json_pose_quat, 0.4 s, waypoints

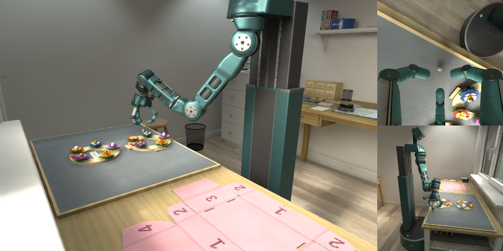R 314 -432 52, 1 1 -100, 8 100 1, 45, tips 0 -31 136, 27 15 137, -26 15 137. Base. Camera 892 741 416, -57 -77 -28, -81 59 0
{"arm": {"position": [0.314, -0.432, 0.052], "rotation": [0.003, 0.038, 0.999, 0.004], "gripper": 0.045, "thumb": [0.000, -0.031, 0.136], "index": [0.027, 0.015, 0.137], "middle": [-0.026, 0.015, 0.137]}, "base": [0.000, 0.000, 0.000]}

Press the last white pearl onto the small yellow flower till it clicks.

{"arm": {"position": [0.313, -0.432, 0.044], "rotation": [0.001, 0.038, 0.999, 0.001], "gripper": 0.032, "thumb": [0.000, -0.022, 0.136], "index": [0.020, 0.011, 0.137], "middle": [-0.018, 0.011, 0.137]}}
